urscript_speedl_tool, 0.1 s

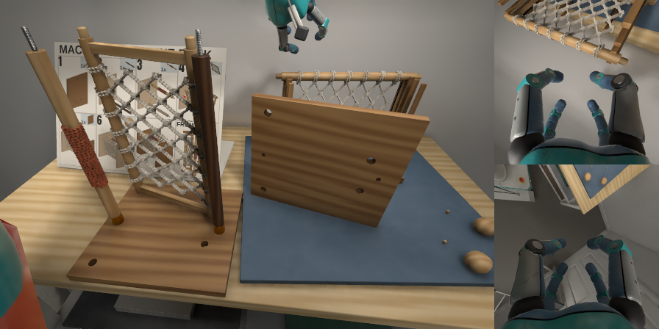R 377 -22 -44, 21 94 28, 96 -24 10, 46, tips 0 -30 123, 29 0 123, 0 30 123, -30 0 123. L 110 79 548, 46 64 62, -43 77 -47, 55, tips 0 34 123, 34 0 123, 0 -34 123, -34 0 123. Base. Head 42 37. Camera 378, 0 60 80, 100 0 0

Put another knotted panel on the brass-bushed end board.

speedl(in_tool([0.000, 0.000, 0.000, 0.00, 0.00, 0.00]), a=5) # right
rq_move(162) # right
set_thumb([0.000, 0.000, 0.000]) # right
set_index([0.000, 0.000, 0.000]) # right
set_middle([0.000, 0.000, 0.000]) # right
set_ring([0.000, 0.000, 0.000]) # right
speedl(in_tool([0.222, -0.014, 0.086, -0.34, -0.82, 0.52]), a=5) # left
rq_move(143) # left
set_thumb([0.000, 0.000, 0.000]) # left
set_index([0.000, 0.000, 0.000]) # left
set_middle([0.000, 0.000, 0.000]) # left
set_ring([0.000, 0.000, 0.000]) # left
set_base([0.000, 0.000, 0.00])
set_head([0.00, 0.00])
